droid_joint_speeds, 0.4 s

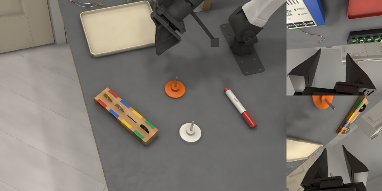R joints -1 -34 138 28 84 27, 337 -268 128, 73 9 -67, 25 88 40, 47. L joints 4 -37 137 38 91 -15, 305 297 122, 67 -3 -74, 25 95 18, 75. Camera 641 468 1106, -19 -51 -84, -96 28 4

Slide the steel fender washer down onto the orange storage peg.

[0.38, 0.76, -0.37, -0.52, -0.03, -0.66, 0.47, 0.00, 0.00, 0.00, 0.00, 0.00, 0.00, 0.00]
